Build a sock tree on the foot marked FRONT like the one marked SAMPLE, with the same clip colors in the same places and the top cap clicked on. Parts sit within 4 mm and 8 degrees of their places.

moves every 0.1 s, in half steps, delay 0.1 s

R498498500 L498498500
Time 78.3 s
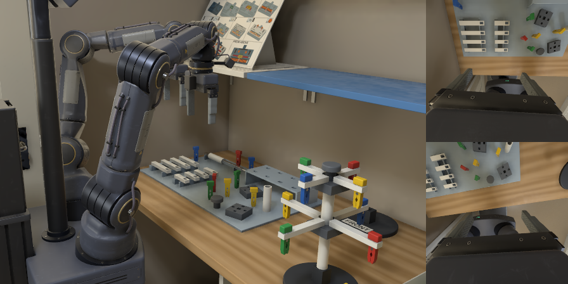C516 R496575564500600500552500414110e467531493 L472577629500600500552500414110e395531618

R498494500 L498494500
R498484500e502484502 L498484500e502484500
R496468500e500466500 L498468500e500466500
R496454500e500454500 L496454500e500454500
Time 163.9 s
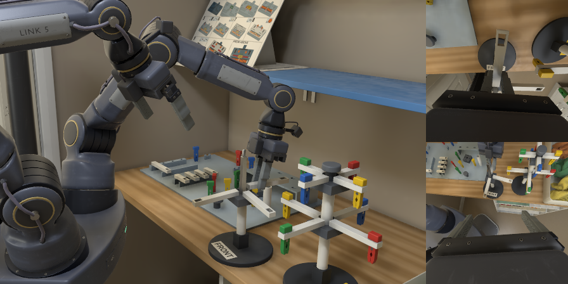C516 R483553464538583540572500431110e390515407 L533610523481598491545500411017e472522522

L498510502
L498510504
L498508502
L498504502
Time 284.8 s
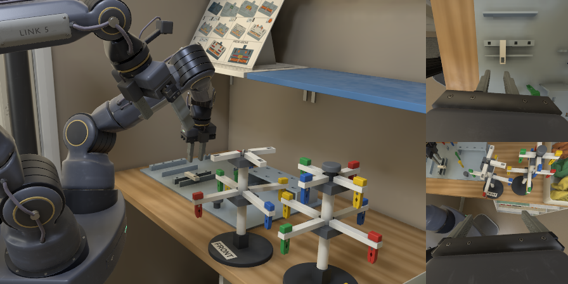C516 R483553464538583540572500431110e390515407 L489626622489598516585501553030e491537542

L484528546502494500500
L489516527
L494508515
L497504506
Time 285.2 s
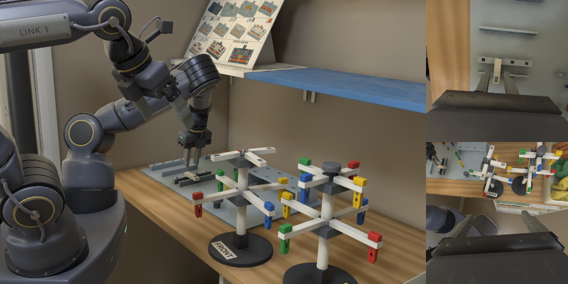C516 R483553464538583540572500431110e390515407 L485634634487598517581501559030e495543554

hold
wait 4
L498500500
hold
hold
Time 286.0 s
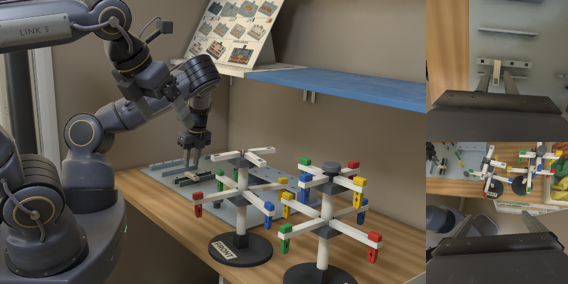C516 R483553464538583540572500431110e390515407 L485634634487598517581500559030e495543554

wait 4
L498516500
L498534500500500498500
L498544502
L500542502
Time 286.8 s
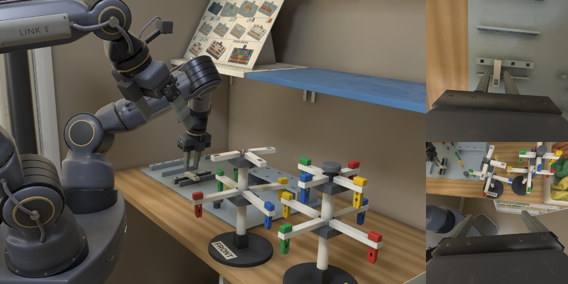C516 R483553464538583540572500431110e390515407 L485637634488598517581500559030e495544555

L500534502e511522507
L498522500500500500479e507518505
L498512500e504510502
Le502504502
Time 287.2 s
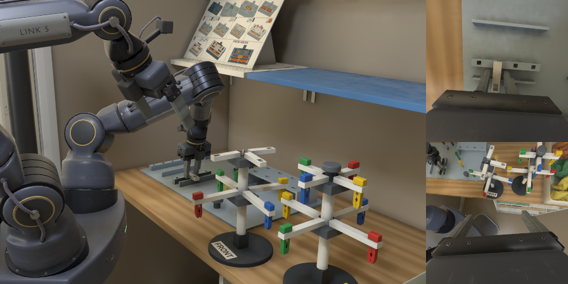C516 R483553464538583540572500431110e390515407 L485645634488598517581500559030e497548557

hold
hold
hold
L498496500
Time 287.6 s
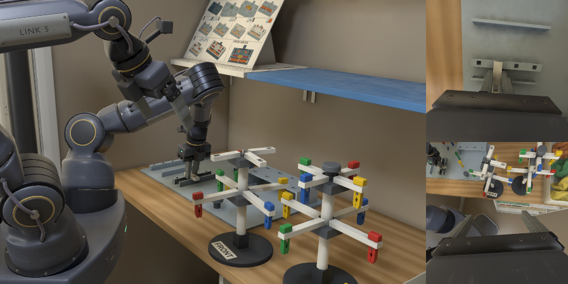C516 R483553464538583540572500431110e390515407 L485645634488598517581500559017e497548557

L498472500
L500442498
L507418479498510500500e477452457
L513404455498524500500e468440434
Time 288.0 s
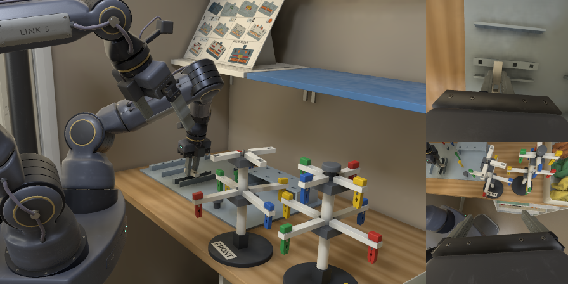C516 R483553464538583540572500431110e390515407 L485639634488598517581500559017e496545555

L520408436500546500500e453428418
L523418426500566500500e437422418
L523436428500578500500
L525444428500586500500
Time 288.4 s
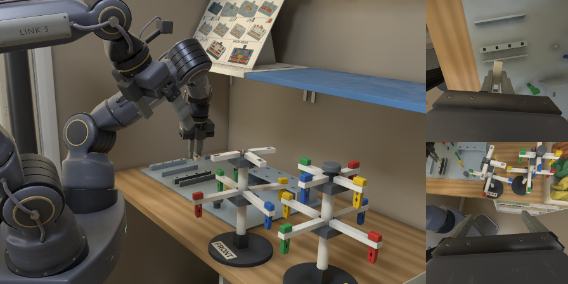C516 R483553464538583540572500431110e390515407 L490621622494598520595499532017e486530540

L524452432500586502500
L525454428500588502500e413440468
L525454426498588500500e410446477
L525458426498586500500e413452488
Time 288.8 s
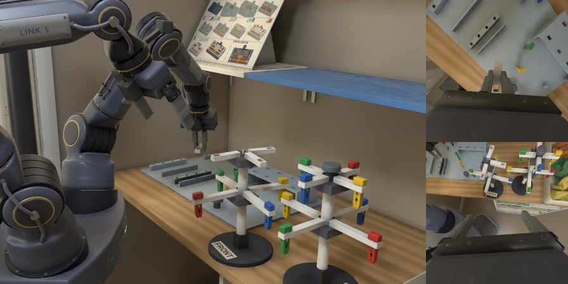C516 R483553464538583540572500431110e390515407 L495610606506598520595500470017e468515530

L525458424500586500500
L525460426500586500500
L523458422500588500500
L523460422498586500500
